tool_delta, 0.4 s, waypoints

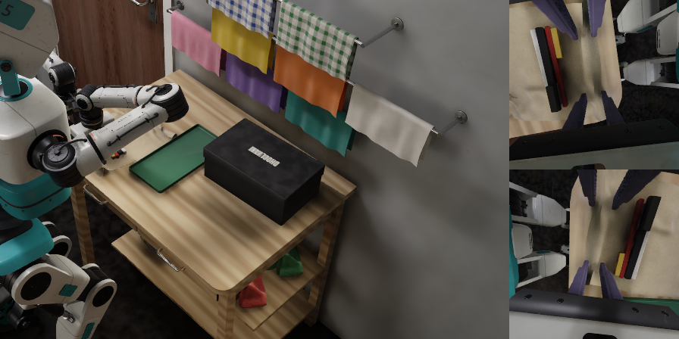R -395 1467 1508, 0 100 0, 73 0 68, 27. L -492 1467 1611, 0 100 0, -73 0 -69, 35. Base. Camera 1480, 5 70 72, 100 -7 0

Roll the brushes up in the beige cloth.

R500503502500500500491 L500497502500500500480 B499500500
